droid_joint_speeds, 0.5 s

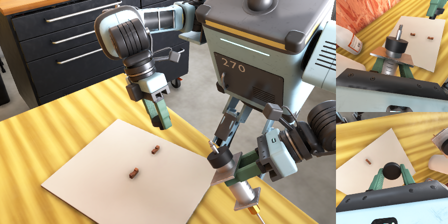R joints 124 16 -77 75 -74 87 -106, 553 6 174, -2 40 -92, 22 90 38, 44. L joints -37 116 69 111 104 -34 151, 577 219 171, 56 -59 -58, -83 -43 -37, 38. Torso joints 412. Base. Camera 947 381 648, -58 -51 -63, -66 75 -1

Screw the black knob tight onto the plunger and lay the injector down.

[0.03, -0.50, 0.39, -0.71, 0.05, -0.16, -1.61, 0.64, 0.00, 0.00, 0.00, 0.00, 0.00, 0.00, 0.00, 0.74, -0.001, 0.000, 0.000, 0.000]
